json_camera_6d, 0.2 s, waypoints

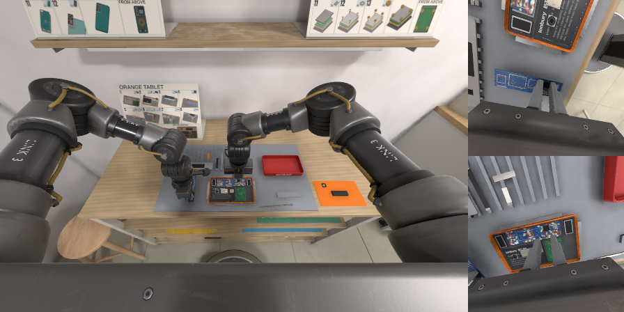R 17 100 694, 0 61 79, 100 -1 0, 19. L -183 159 663, 0 61 79, 6 79 -61, 13. Base. Head 0 52. Camera 669, 0 -61 -79
{"right": {"position": [0.017, 0.100, 0.694], "rotation": [-0.007, -0.790, 0.613, 1.000, -0.006, 0.003], "gripper": 0.019}, "left": {"position": [-0.183, 0.159, 0.663], "rotation": [0.998, -0.049, 0.037, 0.062, 0.793, -0.607], "gripper": 0.013}, "base": [0.000, 0.000, 0.000], "head": [0.000, 0.908]}

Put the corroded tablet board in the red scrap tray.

{"right": {"position": [0.018, 0.102, 0.709], "rotation": [-0.004, -0.789, 0.615, 1.000, -0.005, 0.000], "gripper": 0.019}, "left": {"position": [-0.183, 0.159, 0.663], "rotation": [0.998, -0.050, 0.037, 0.062, 0.793, -0.606], "gripper": 0.009}, "base": [0.000, 0.000, 0.000], "head": [0.000, 0.908]}
